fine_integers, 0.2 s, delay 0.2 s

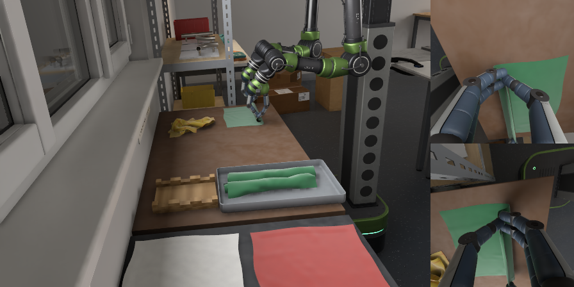R 429 -3 848, 0 0 -100, -100 3 0, 0, tips 0 -5 145, 12 4 146, -12 3 147. L 432 234 847, 0 0 -100, 97 -25 0, 0, tips 0 7 144, 12 0 146, -12 -2 145. Base. Camera 670 1746 1370, -3 -92 -39, -100 6 -7
42941,-348,84767,21845,-22536,48,0,0,-493,14508,1151,359,14639,-1152,313,14658,43246,23419,84700,-24863,-19173,-51,0,0,725,14409,1151,-33,14599,-1152,-231,14537,0,0,0

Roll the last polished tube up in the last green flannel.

44016,-424,84475,21823,-22558,56,0,0,2453,12617,1152,-1947,13315,-1151,-2050,13239,44266,23458,84433,-24861,-19176,-58,0,0,-1991,12716,1151,2160,13290,-1152,1808,13334,-2,17,1
